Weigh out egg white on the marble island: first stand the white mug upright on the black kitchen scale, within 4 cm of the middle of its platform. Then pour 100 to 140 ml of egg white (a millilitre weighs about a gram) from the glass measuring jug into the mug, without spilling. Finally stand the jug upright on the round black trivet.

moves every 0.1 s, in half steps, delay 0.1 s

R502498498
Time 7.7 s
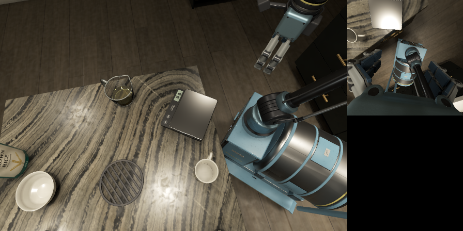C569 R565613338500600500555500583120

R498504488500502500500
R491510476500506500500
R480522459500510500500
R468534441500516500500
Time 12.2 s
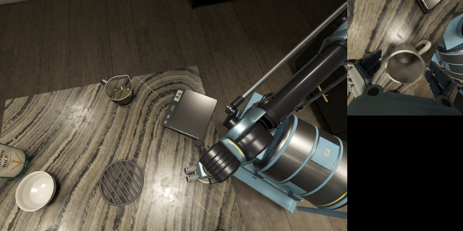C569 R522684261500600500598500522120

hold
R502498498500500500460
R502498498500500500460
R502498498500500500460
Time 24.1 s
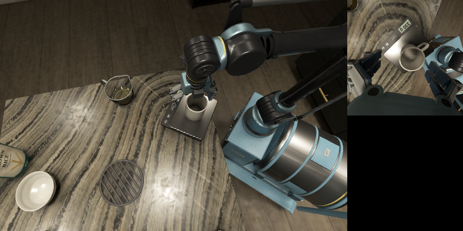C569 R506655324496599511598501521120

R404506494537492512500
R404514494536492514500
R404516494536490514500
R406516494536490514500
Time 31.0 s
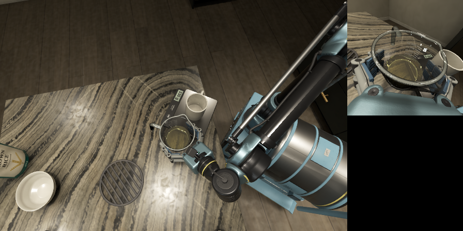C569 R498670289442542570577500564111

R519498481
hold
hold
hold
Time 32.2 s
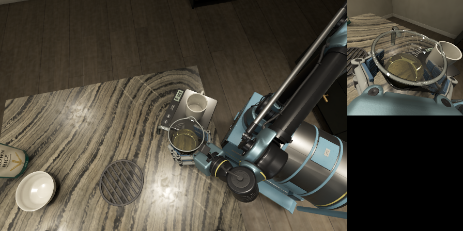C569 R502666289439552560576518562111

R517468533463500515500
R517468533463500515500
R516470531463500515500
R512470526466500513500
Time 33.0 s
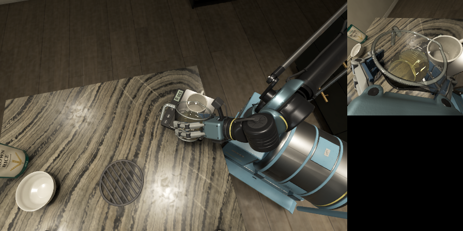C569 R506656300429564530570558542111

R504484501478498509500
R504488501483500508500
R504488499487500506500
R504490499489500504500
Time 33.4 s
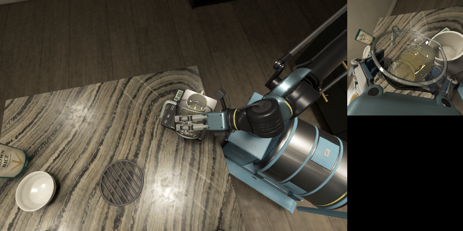C569 R506654301426564520567567533111

R506492499491500503500
R504494499493500503500
R504494499493500503500
R504492499493500503500
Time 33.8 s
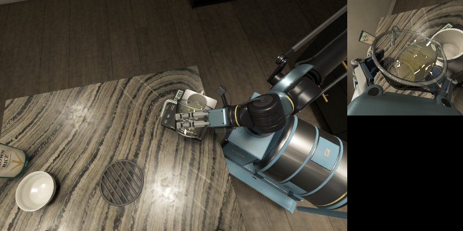C569 R506654301424564516565570529111

R504492499493500503500
R506492499495500503500
R506494499495500503500
R506492499493500503500
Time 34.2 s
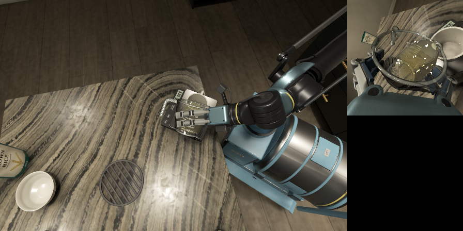C569 R506653302423563513564573526111

R504494501494500501500
R504492501496500501500
R504492499495500503500
R506492499493500503500
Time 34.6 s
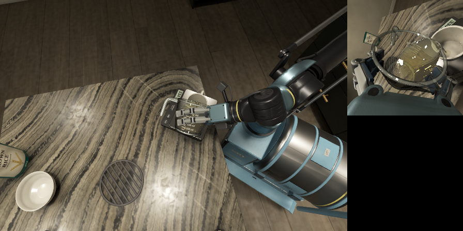C569 R506652302423563511563574523111

R506494501493500503500
R506494501495500503500
R506494499495500503500
R504494499496500501500
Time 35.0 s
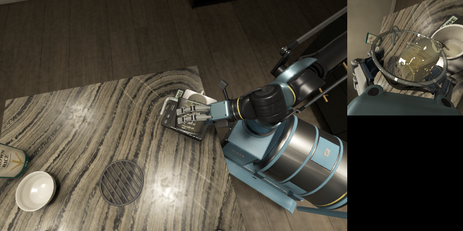C569 R506652303421561508562576519111

R504492499496500501500
R504492501496500501500
R506494501495500503500
R504494499496500501500
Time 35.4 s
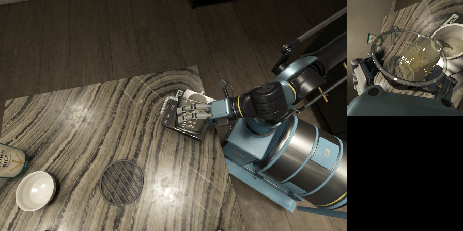C569 R506652303421561505561577516111

R506494499496500501500
hold
R506496499498500502500
R505496497498500502500
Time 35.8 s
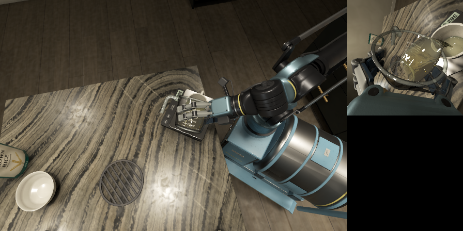C569 R506651304421561504560578514111

hold
hold
hold
hold
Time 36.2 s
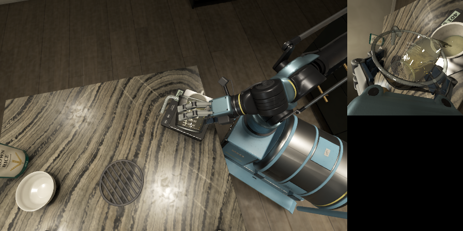C569 R507651304420560503560579513111

hold
hold
hold
hold
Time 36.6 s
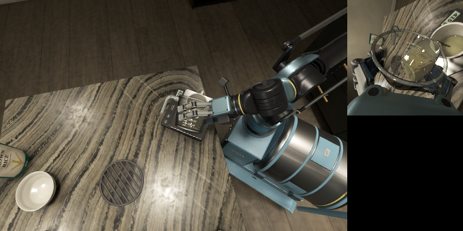C569 R507651304420560503560579513111

hold
hold
hold
hold
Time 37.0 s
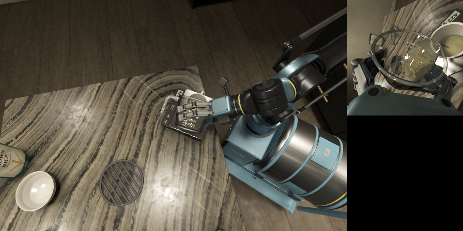C569 R507651304420560503560579513111

hold
hold
hold
hold
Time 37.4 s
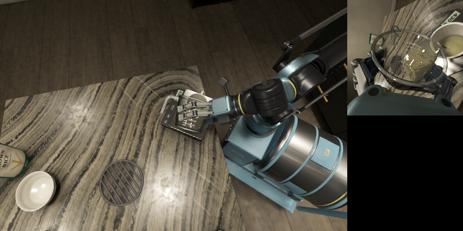C569 R507651304420560503560579513111

hold
hold
hold
hold
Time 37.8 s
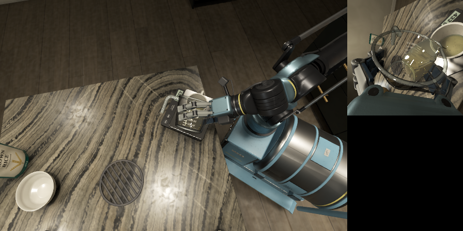C569 R507651304420560503560579513111

hold
hold
hold
hold
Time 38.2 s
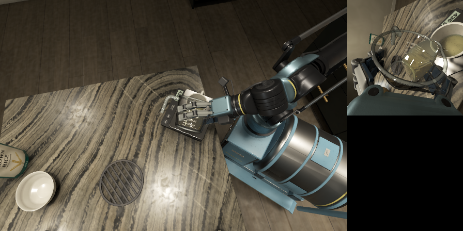C569 R507651304420560503560579513111

hold
hold
hold
hold
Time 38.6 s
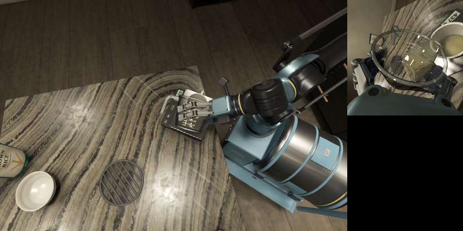C569 R507651304420560503560579513111

hold
hold
hold
hold
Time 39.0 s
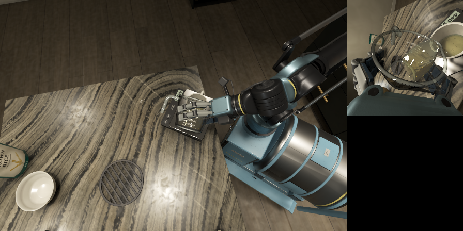C569 R507651304420560503560579513111

hold
hold
hold
hold
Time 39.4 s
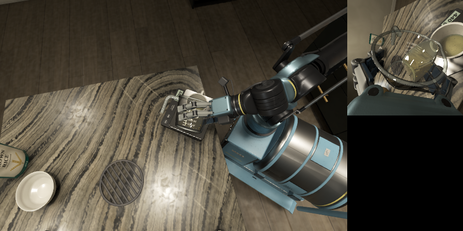C569 R507651304420560503560579513111

hold
hold
hold
hold
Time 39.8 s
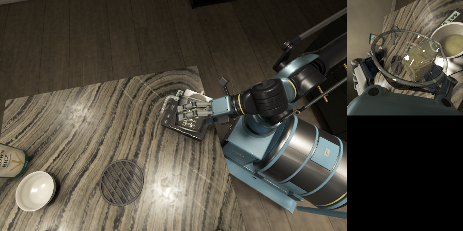C569 R507651304420560503560579513111

hold
hold
hold
R505496495504500499500
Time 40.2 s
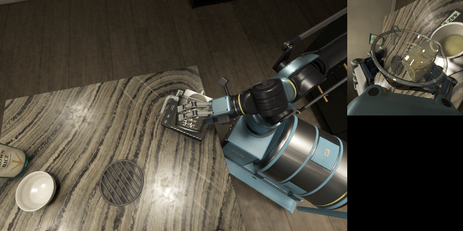C569 R507651304420560503560579513111

R505498495510500498500
R503500494517500494500
R503502494521500493500
R503502494524500491500
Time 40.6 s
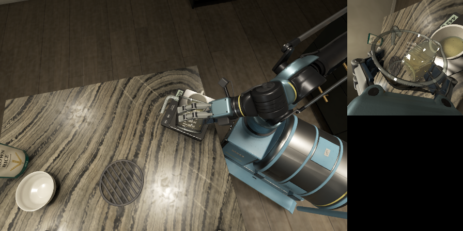C569 R507652303422562508562576520111

R503500494524500491500
R503500494526500492500
R503502494526500492500
R505502497527500492500
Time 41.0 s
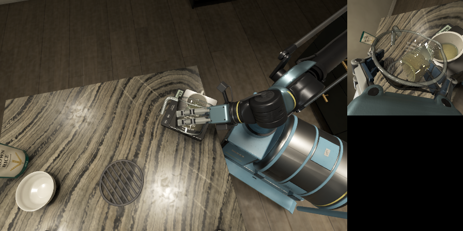C569 R506653303425564519566568533111

R504502499530502490500
R504500501534502489500
R504502501534500489500
R504502501534500489500
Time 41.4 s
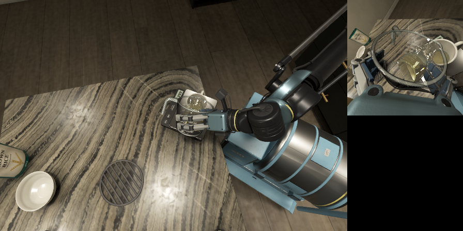C569 R507654303430563533570554546111

R503502496534500489500
R500506488534502487500
R496512475534502487500
R485522453536500487500
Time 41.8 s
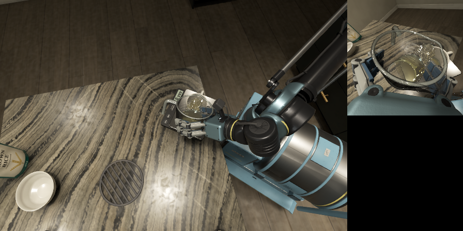C569 R507655303435559548574536557111

R474530431538498490500
R460534419536494489500
R446534417532490491500
R429530423526482492500
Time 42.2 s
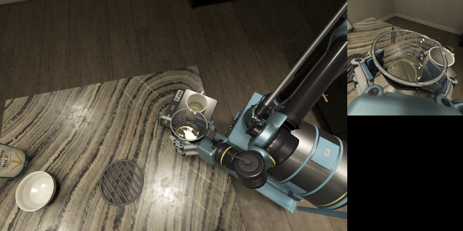C569 R500662290437549560574515565111

R416526429519474497500
R406520439510468500500
R403514443504464501500
R401512447502464500500
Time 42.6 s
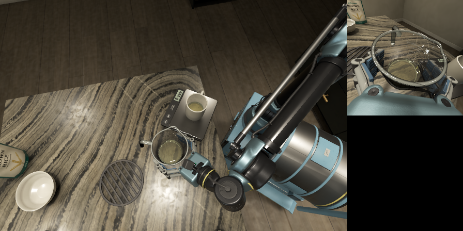C569 R483667276428544554562504579111

R401512449502462502500
R401514449504462503500
R403512449504462503500
R401512447502464502500
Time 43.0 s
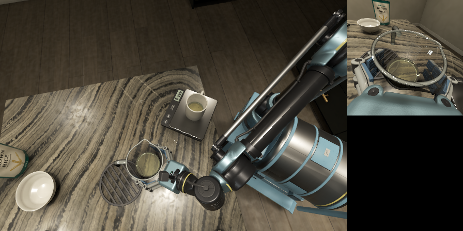C569 R462671265417543535540502592111

R403512447502464502500
R410516452502466502500
R423520458502470500500
R452524472500480500500
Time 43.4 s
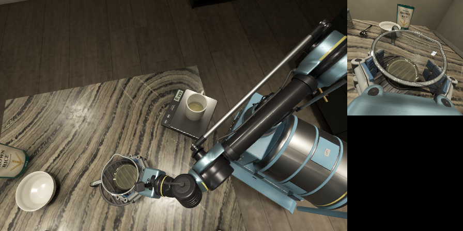C569 R442676255411542516517500599111

R478524487
R499514496498496502500
hold
R504496499
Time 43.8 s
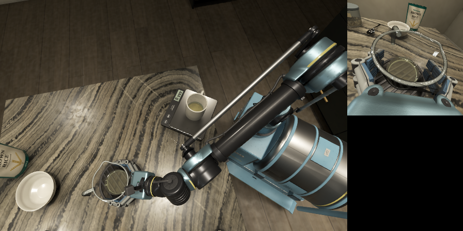C569 R437680252410542509510500599111

hold
hold
hold
hold
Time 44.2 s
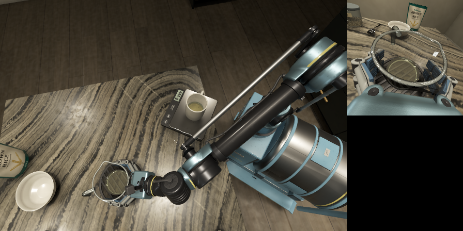C569 R437681252410542509510500599111

R502494500
hold
R504494501
hold
